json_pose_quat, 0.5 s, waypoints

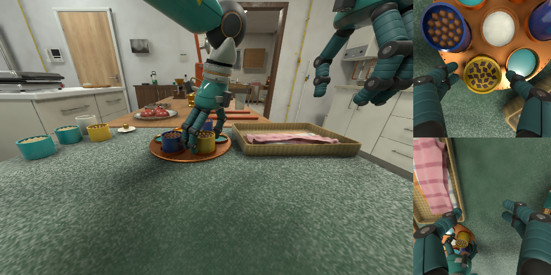R 424 -217 168, 0 0 -100, -100 -1 0, 71, tips 0 -45 145, 12 44 146, -12 44 147. L 525 4 41, 15 16 -98, 76 -65 0, 83, tips 0 51 145, 12 -50 147, -12 -49 147. Base. Head 0 22. Camera 190 0 182, 93 0 -38, 0 -100 0
{"right": {"position": [0.424, -0.217, 0.168], "rotation": [0.000, -0.709, 0.705, -0.003], "gripper": 0.071, "thumb": [0.000, -0.045, 0.145], "index": [0.012, 0.044, 0.146], "middle": [-0.012, 0.044, 0.147]}, "left": {"position": [0.525, 0.004, 0.041], "rotation": [0.045, -0.903, -0.416, -0.101], "gripper": 0.083, "thumb": [0.000, 0.051, 0.145], "index": [0.012, -0.050, 0.147], "middle": [-0.012, -0.049, 0.147]}, "base": [0.000, 0.000, 0.000], "head": [-0.002, 0.385]}

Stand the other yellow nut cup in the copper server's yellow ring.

{"right": {"gripper": 0.072}, "left": {"position": [0.526, 0.006, 0.071], "gripper": 0.084, "middle": [-0.012, -0.051, 0.147]}, "head": [0.000, 0.383]}
